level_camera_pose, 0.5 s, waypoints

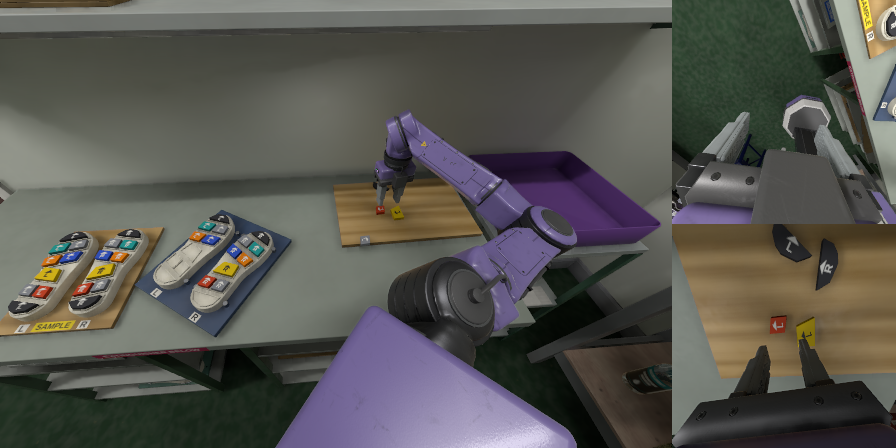R 153 490 536, -1 100 0, 97 1 24, 41. L -547 286 -93, 0 100 0, 59 0 81, 94. Base. Head -54 48. Camera 1417, 0 75 67, 100 0 0
R538622384499600500597501524041 L363572227500600500559500581094 B500500500 E500500

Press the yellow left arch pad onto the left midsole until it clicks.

R548630386500600500599500517041
